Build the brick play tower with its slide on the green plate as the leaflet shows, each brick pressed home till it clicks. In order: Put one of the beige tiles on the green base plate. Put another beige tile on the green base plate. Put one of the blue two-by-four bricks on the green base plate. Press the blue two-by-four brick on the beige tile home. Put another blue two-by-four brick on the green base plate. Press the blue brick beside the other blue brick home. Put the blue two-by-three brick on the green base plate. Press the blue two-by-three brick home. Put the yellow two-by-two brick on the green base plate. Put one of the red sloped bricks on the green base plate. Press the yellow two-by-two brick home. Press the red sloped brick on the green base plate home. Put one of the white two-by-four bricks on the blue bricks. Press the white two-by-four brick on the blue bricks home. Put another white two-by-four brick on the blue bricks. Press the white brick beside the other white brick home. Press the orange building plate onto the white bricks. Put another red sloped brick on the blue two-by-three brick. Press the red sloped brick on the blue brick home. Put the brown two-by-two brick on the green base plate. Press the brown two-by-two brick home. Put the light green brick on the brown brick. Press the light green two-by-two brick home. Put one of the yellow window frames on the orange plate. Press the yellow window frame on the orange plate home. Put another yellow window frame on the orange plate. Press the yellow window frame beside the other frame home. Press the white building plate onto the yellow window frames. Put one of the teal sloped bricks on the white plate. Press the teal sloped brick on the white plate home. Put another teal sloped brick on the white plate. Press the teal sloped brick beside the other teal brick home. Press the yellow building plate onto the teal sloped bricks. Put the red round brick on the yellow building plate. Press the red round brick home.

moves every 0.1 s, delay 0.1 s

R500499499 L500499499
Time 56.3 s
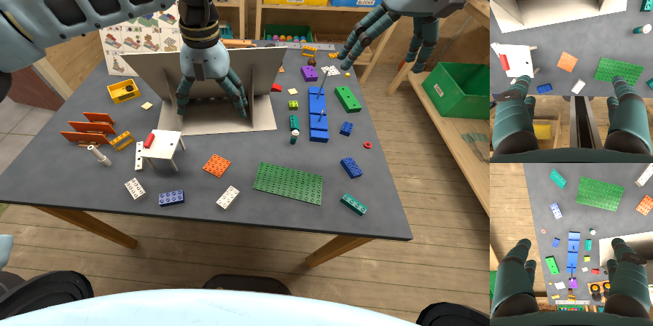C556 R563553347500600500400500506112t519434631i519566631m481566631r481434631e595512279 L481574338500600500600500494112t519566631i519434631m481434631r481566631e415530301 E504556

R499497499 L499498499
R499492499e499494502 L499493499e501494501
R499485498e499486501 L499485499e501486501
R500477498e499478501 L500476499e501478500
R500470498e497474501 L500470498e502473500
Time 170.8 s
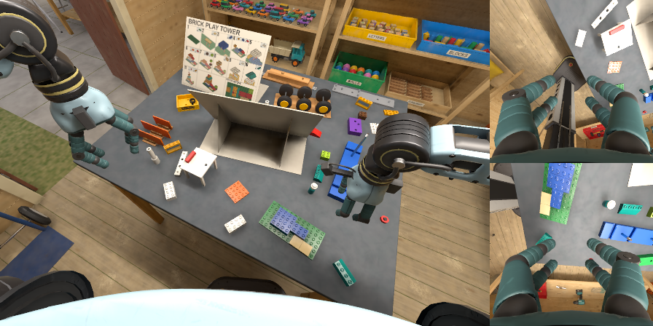C556 R564609301508600500526498597044t518470631i519530631m481530631r481470631e623541259 L432584315505599491581501559044t518530631i519469631m481470631r481530631e377546265 E504556

R531438511499480499500
R528445510499483499500
R523454508499487499500
R518463506500492499500
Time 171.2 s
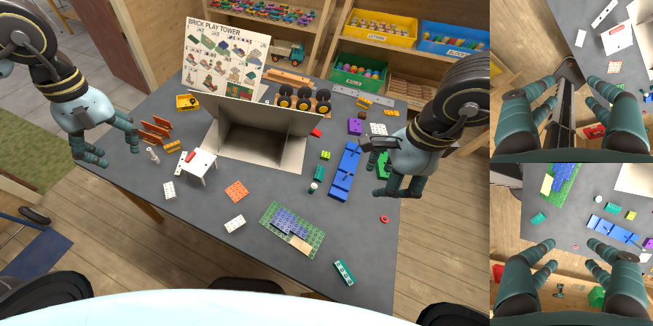C556 R574590305508600501506499600044t518470631i519530631m481530631r481470631e625540252 L432584315505599491581501559044t518530631i519469631m481470631r481530631e377546265 E504556

R512476503
R506488501
hold
hold
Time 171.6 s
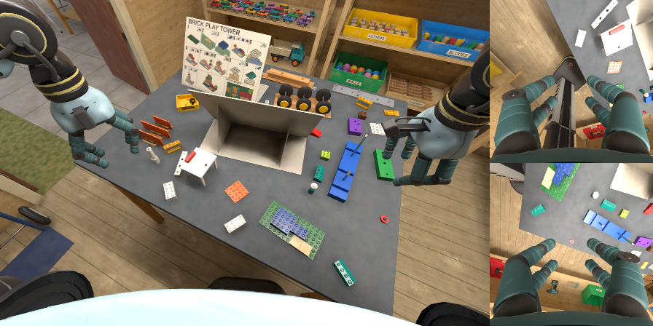C556 R577584306508600501502499600044t518470631i519530631m481530631r481470631e625539251 L432584315505599492581501559044t518530631i519469631m481470631r481530631e377546265 E504556

hold
hold
B496497500
B488491501
B479484501
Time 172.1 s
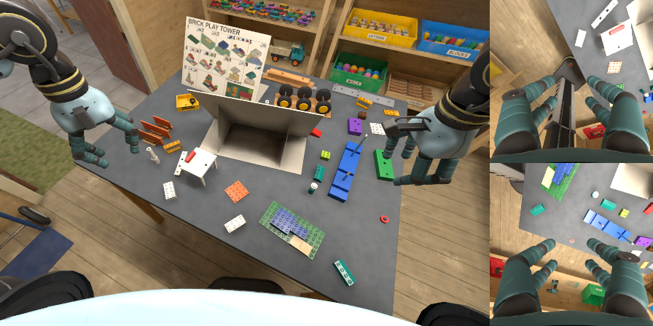C556 R577584306509600501502499600044t518470631i519530631m481530631r481470631e626539249 L432584314505599491581501559044t518530631i519469631m481470631r481530631e378545263 E504556

B471478501
B464472501
B458467502
B453463502
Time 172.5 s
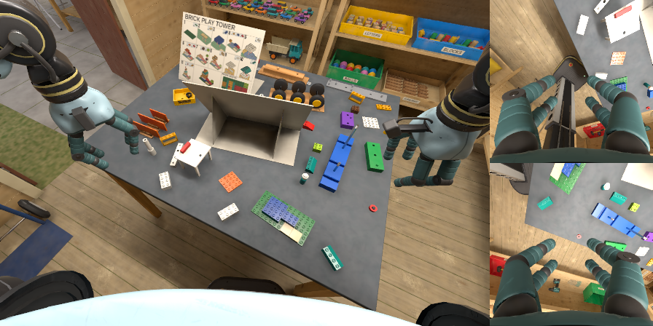C556 R577584306509600501502498600044t518470631i519530631m481530631r481470631e627539248 L432584314505600492581501559044t518530631i519469631m481470631r481530631e379545262 E504556

B450461503
B448459503
B447459502
B446459502
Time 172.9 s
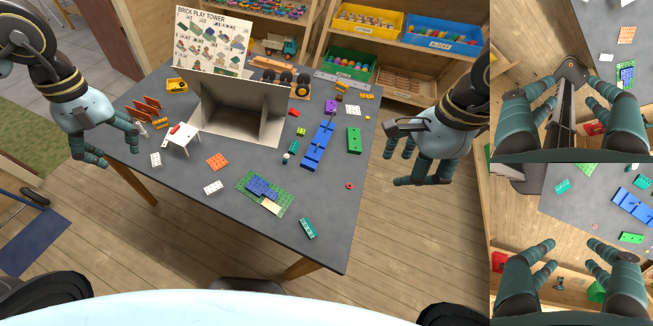C556 R577584306509600501502499600044t518470631i519530631m481530631r481470631e627539248 L432584314505599491581501559044t518530631i519469631m481470631r481530631e379546262 E504556

B448460502
B452462503
B457466502
B463471502
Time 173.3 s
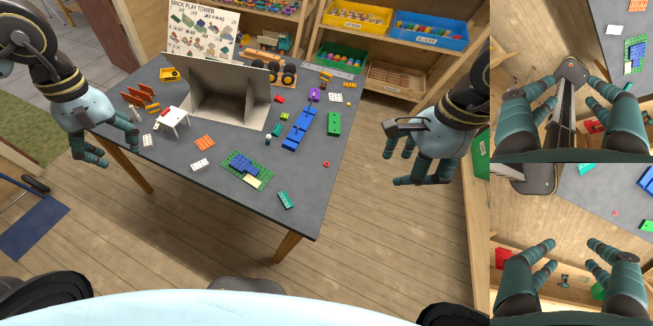C556 R577584307508600501502498600044t518470631i519530631m481530631r481470631e626539250 L432584315505600492581501559044t518530631i519469631m481470631r481530631e378546264 E504556

B470477501
B477483501
B485489501
B493494501
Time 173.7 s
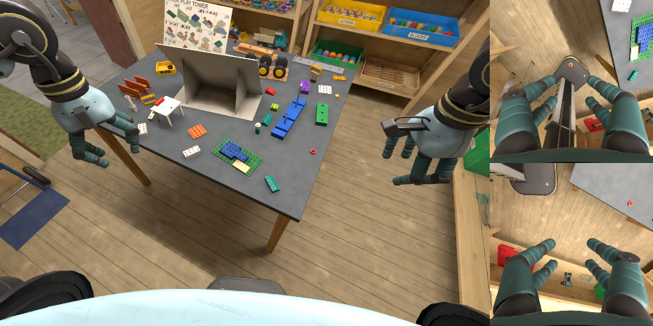C556 R576584307508600501502498600044t518470631i519530631m481530631r481470631e624539252 L432584315505600492581501559044t518530631i519469631m481470631r481530631e377546266 E504556

B499496504
B500491511
B500484520
B499476529
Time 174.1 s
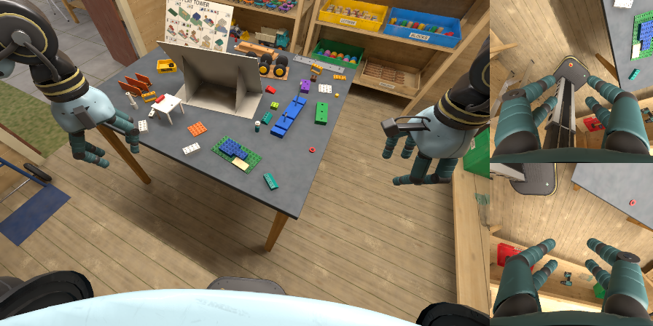C556 R577584306509600501502499600044t518470631i519530631m481530631r481470631e627539252 L432584315506599491581501559044t518530631i519469631m481470631r481530631e379545264 E504556

B499469537
B499462545
B499457553
B500452560
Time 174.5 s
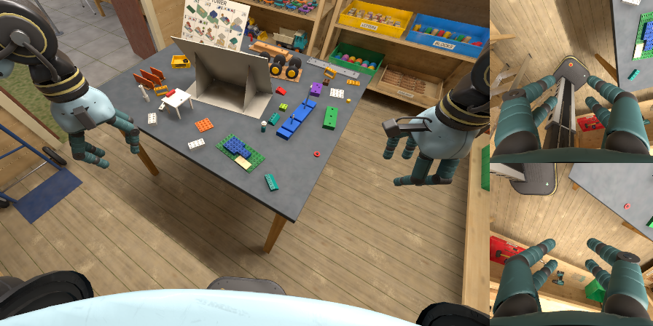C556 R577584306509600501502498600044t518470631i519530631m481530631r481470631e627539254 L432584315505600492581501559044t518530631i519469631m481470631r481530631e379546263 E504556

B500447565
B501443570
B501439575
B501436578
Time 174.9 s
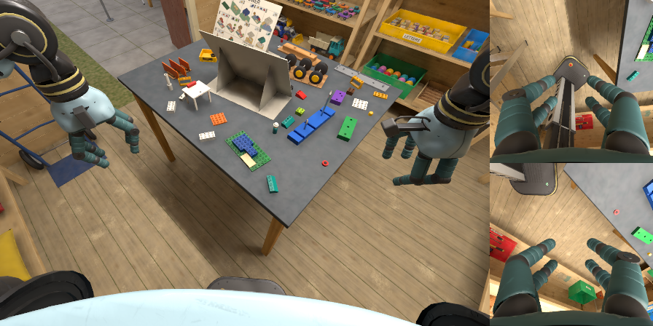C556 R577584306509600501502499600044t518470631i519530631m481530631r481470631e628539255 L432584315506599492581501559044t518530631i519469631m481470631r481530631e380546262 E504556

B501434581
B501433583
B501433583
B502433582
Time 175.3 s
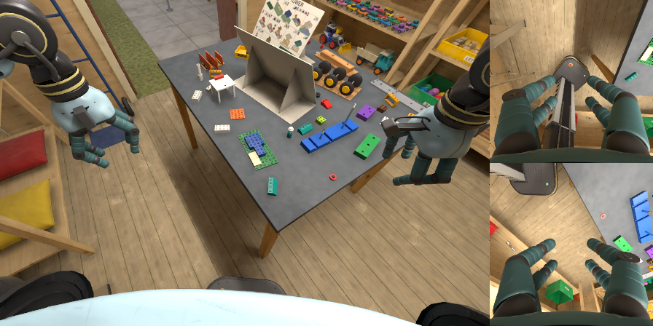C556 R577584307508600501502499600044t518470631i519530631m481530631r481470631e627539255 L432584315505600492581501559044t518530631i519469631m481470631r481530631e379546262 E504556

B502434581
B501435580
B501438577
B501441572
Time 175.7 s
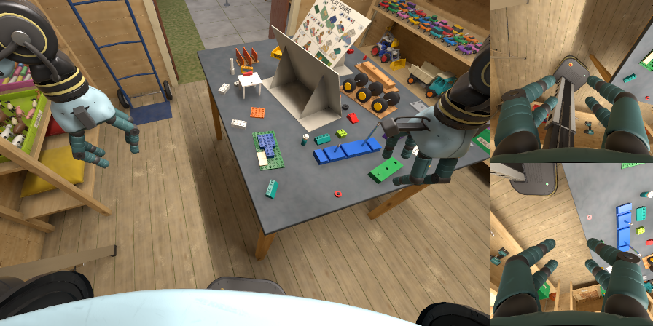C556 R577584307508600501502499600044t518470631i519530631m481530631r481470631e627539255 L432584315505600492581501559044t518530631i519469631m481470631r481530631e379546262 E504556

B500446567
B500451561
B500456555
B499461547
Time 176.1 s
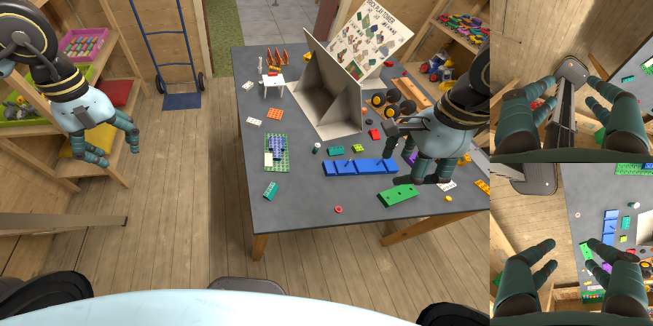C556 R576584307508600501502499600044t518470631i519530631m481530631r481470631e626539254 L432584315505600492581501559044t518530631i519469631m481470631r481530631e378546263 E504556

B499467540
B499474532
B500481523
B500488514
